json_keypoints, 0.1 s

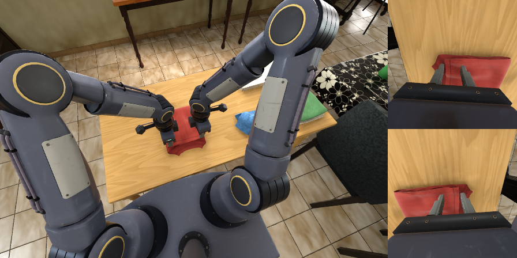R 363 -164 56, 1 0 -100, -100 0 -1, 40. L 366 -27 58, 0 0 -100, 100 -4 0, 40. Base. Camera 34 -22 725, 45 -16 -88, -33 -94 0
{"right": {"points": [362.2, -163.8, 176.0, 393.1, -163.8, 56.2, 332.8, -163.8, 55.8]}, "left": {"points": [366.3, -27.2, 177.9, 396.3, -28.1, 57.9, 336.6, -25.7, 57.9]}, "base": [0.0, 0.0, 0.000]}

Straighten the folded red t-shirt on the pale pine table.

{"right": {"points": [362.5, -160.0, 174.4, 393.7, -159.8, 54.6, 332.8, -159.9, 54.2]}, "left": {"points": [364.5, -27.0, 175.3, 394.4, -26.5, 55.3, 334.6, -26.3, 55.3]}}
